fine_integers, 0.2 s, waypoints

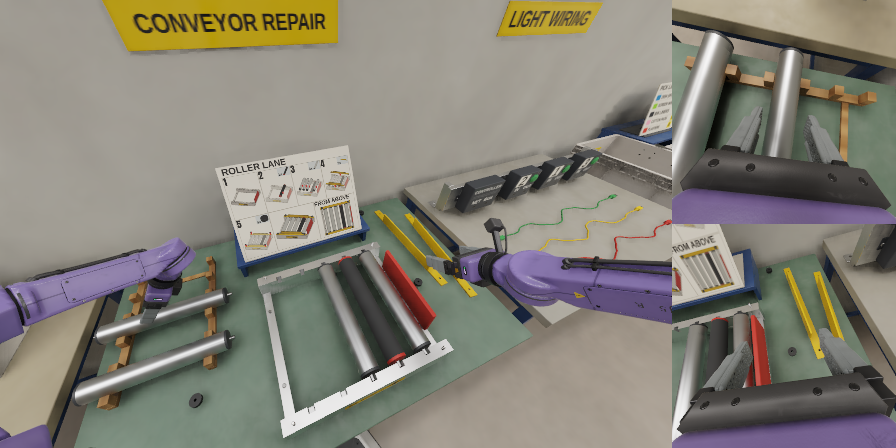R 513 -275 217, 72 26 -64, 34 -94 0, 94. L 400 528 92, -26 56 -79, 91 41 0, 59. Base. Camera 132 4 684, 72 3 -69, 4 -100 0
51274,-27538,21737,-26813,-4762,-12530,9400,40035,52773,9161,-13792,-21312,-4766,5902,0,0,0

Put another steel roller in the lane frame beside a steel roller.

51316,-27568,21704,-26814,-4757,-12528,9400,40030,52712,5774,-13987,-21638,-4567,5902,0,0,1
